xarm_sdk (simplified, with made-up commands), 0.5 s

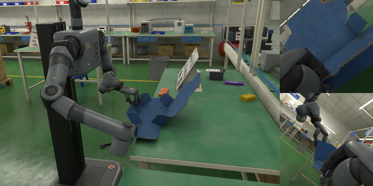R 407 -316 799, 1 66 -75, 0 75 66, 4, tips 17 40 121, 25 60 124, 6 61 123, -14 58 120. L 374 -8 831, 30 -1 -95, -95 4 -30, 0, tips 17 -38 123, 24 -52 124, 6 -53 124, -13 -52 121. Base. Camera 666 -1320 1413, -18 92 -35, 98 19 -2
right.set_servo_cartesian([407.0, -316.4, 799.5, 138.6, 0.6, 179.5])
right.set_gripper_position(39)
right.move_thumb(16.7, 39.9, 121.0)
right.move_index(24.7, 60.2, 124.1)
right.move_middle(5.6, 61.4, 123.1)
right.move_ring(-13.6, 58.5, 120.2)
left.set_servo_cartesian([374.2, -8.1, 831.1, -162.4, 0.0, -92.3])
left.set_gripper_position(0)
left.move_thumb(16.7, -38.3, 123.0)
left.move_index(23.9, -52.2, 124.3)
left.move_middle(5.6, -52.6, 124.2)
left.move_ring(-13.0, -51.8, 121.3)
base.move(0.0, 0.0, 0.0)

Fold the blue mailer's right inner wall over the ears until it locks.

right.set_servo_cartesian([408.3, -279.2, 871.7, 159.0, 0.3, 179.9])
right.set_gripper_position(0)
right.move_thumb(18.5, 57.6, 114.8)
right.move_index(23.5, 44.2, 118.3)
right.move_middle(5.6, 55.5, 121.7)
right.move_ring(-13.6, 55.1, 119.1)
left.set_servo_cartesian([374.2, -8.0, 831.1, -162.4, -0.2, -92.2])
left.move_thumb(20.8, -64.9, 110.7)
left.move_index(23.0, -38.0, 117.9)
left.move_middle(5.6, -45.8, 120.4)
left.move_ring(-13.0, -46.9, 119.3)
